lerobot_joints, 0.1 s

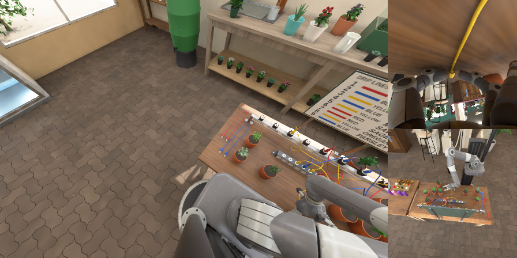R joints 76 60 40 128 108 -82 -54, 249 -343 10, -41 -42 -81, 52 -84 17, 24, tips 0 -24 157, 30 124 157, 0 23 161, -30 124 157. Torso joints 746. Base. Head 35 61. Camera -6 194 858, 40 28 -87, 57 -82 0
{"j1.pos": 75.9, "j2.pos": 59.6, "j3.pos": 39.9, "j4.pos": 128.3, "j5.pos": 108.1, "j6.pos": -82.5, "j7.pos": -53.7, "grip.pos": 16, "thumb_x.pos": 0.0, "thumb_y.pos": -24.2, "thumb_z.pos": 157.2, "index_x.pos": 30.3, "index_y.pos": 124.4, "index_z.pos": 157.2, "middle_x.pos": 0.0, "middle_y.pos": 22.9, "middle_z.pos": 160.5, "ring_x.pos": -30.3, "ring_y.pos": 124.2, "ring_z.pos": 157.3, "t1.pos": 746.1, "forward.pos": 0.0, "left.pos": 0.0, "turn_left.pos": 0.0, "pan.pos": 35.1, "tilt.pos": 60.8}

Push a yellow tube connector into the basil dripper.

{"j1.pos": 75.8, "j2.pos": 59.7, "j3.pos": 39.9, "j4.pos": 128.3, "j5.pos": 108.0, "j6.pos": -82.4, "j7.pos": -53.5, "grip.pos": 10, "thumb_x.pos": 0.0, "thumb_y.pos": -20.6, "thumb_z.pos": 158.4, "index_x.pos": 30.3, "index_y.pos": 123.5, "index_z.pos": 157.8, "middle_x.pos": 0.0, "middle_y.pos": 18.0, "middle_z.pos": 160.5, "ring_x.pos": -30.3, "ring_y.pos": 124.4, "ring_z.pos": 157.1, "t1.pos": 745.9, "forward.pos": 0.0, "left.pos": 0.0, "turn_left.pos": 0.0, "pan.pos": 35.1, "tilt.pos": 60.8}
